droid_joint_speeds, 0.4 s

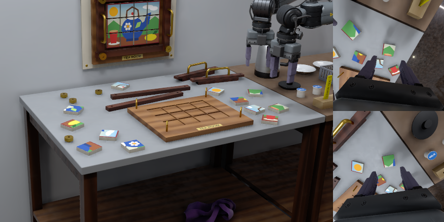R joints 2 0 -16 86 -21 -87 -22, 418 -119 126, 1 0 -100, -85 52 0, 64. L joints 9 -5 -28 76 12 -86 26, 441 46 126, 1 0 -100, -17 99 0, 64. Torso joints 635. Base. Camera 1698 1434 707, -47 -80 -37, -87 49 3

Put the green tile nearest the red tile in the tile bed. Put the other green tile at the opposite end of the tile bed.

[0.00, 0.00, 0.00, 0.00, -0.04, 0.00, 0.03, 0.32, 0.00, 0.00, 0.00, 0.00, -0.03, 0.00, 0.03, 0.32, -0.089, 0.000, 0.000, 0.000]
